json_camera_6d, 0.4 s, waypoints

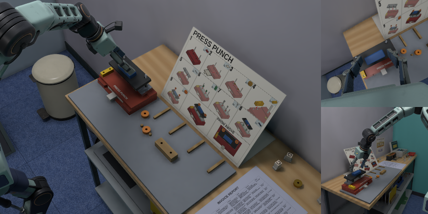R -129 -165 1385, 45 40 80, 42 69 -59, 88. Base. Camera 1117, 0 -64 -76
{"arm": {"position": [-0.129, -0.165, 1.385], "rotation": [0.786, -0.601, -0.146, 0.420, 0.692, -0.587], "gripper": 0.088}, "base": [0.000, 0.000, 0.000]}

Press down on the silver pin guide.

{"arm": {"position": [-0.124, -0.166, 1.388], "rotation": [0.938, -0.226, -0.264, 0.001, 0.762, -0.648], "gripper": 0.088}, "base": [0.000, 0.000, 0.000]}
